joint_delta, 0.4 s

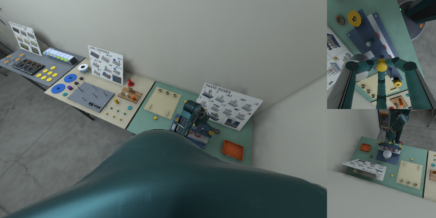R joints 35 7 121 -33 -101 -138, 329 -244 229, 0 0 -100, 1 100 0, 21, tips 0 -18 151, 17 10 151, -16 9 152. Torso joints 833. Base. Camera 95 -8 902, 49 -6 -87, -12 -99 0

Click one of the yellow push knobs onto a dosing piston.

R499489471503533522485t500523487i470482478m530484479 B500500500
